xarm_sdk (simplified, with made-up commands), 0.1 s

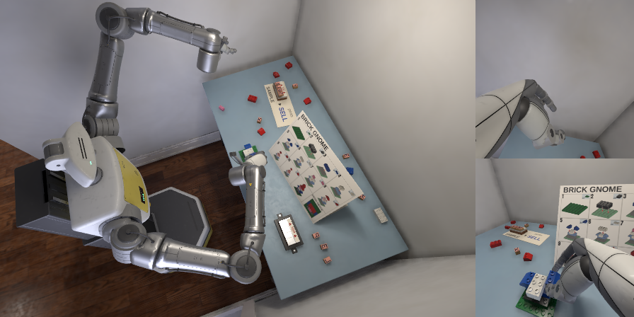R 638 -5 865, 3 57 -82, 100 -3 1, 14, tips 15 30 134, 17 72 135, 7 49 68, -11 46 61. L 700 391 1164, 76 21 -61, 27 -96 -1, 26, tips 14 -22 134, 16 -80 136, 7 -47 80, -11 -44 71. Base. Camera 430 -461 1959, 11 39 -91, 92 -38 -5
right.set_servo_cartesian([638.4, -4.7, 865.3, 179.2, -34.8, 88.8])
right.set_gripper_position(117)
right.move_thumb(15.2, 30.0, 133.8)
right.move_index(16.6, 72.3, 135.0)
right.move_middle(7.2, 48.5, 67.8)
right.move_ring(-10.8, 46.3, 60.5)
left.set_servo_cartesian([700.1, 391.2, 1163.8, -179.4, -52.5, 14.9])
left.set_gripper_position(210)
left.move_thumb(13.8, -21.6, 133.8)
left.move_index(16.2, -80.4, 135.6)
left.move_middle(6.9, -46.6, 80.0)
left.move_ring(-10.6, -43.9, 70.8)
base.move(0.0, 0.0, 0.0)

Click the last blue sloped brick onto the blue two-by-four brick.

right.set_servo_cartesian([636.6, -1.7, 863.4, 180.2, -34.7, 88.2])
right.set_gripper_position(0)
right.move_thumb(15.2, 51.5, 127.3)
right.move_index(19.7, 51.3, 128.6)
right.move_middle(7.3, 47.7, 68.5)
right.move_ring(-10.8, 45.6, 61.0)
left.set_servo_cartesian([700.1, 391.3, 1163.7, -179.5, -52.5, 14.9])
left.set_gripper_position(208)
left.move_thumb(14.2, -21.7, 133.9)
left.move_index(16.2, -80.1, 135.6)
left.move_middle(6.9, -46.7, 80.2)
left.move_ring(-10.7, -44.0, 70.2)
base.move(0.1, -0.1, 0.0)
